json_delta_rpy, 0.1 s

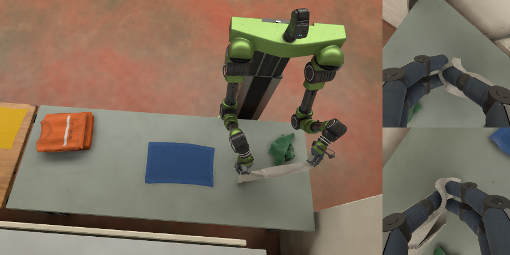R 570 -122 1084, 34 0 -94, -61 -76 -22, 0, tips 0 -10 146, 12 7 148, -12 5 148. L 521 242 1198, 50 0 -87, 47 -84 27, 0, tips 0 4 140, 12 -6 144, -12 -6 144. Base. Camera 986 -404 2599, -40 -2 -91, -9 100 2

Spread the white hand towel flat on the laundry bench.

{"right": {"position": {"x": -0.3, "y": 0.0, "z": 0.5}}, "left": {"position": {"x": -0.7, "y": 0.0, "z": 1.1}, "rotation": {"roll": 0.2, "pitch": -0.1, "yaw": -0.2}}}
